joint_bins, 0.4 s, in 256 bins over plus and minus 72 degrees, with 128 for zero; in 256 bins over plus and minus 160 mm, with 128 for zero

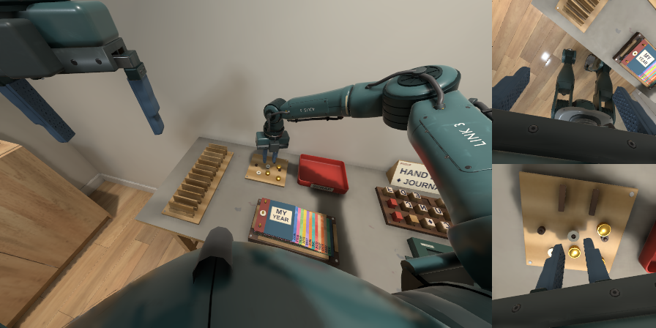R joints 97 24 -122 72 -73 64 46, 554 -168 66, 0 0 -100, -6 -100 0, 26. L joints 139 42 -100 114 -47 97 -109, 322 145 400, 0 0 -100, 0 -100 0, 110. Torso joints 399. Base. Head -8 47. Camera 109 -11 527, 68 -10 -73, -14 -99 0

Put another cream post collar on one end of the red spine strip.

127 127 128 126 128 128 127 61 128 128 128 128 128 128 128 255 128 128 128 128 128 128
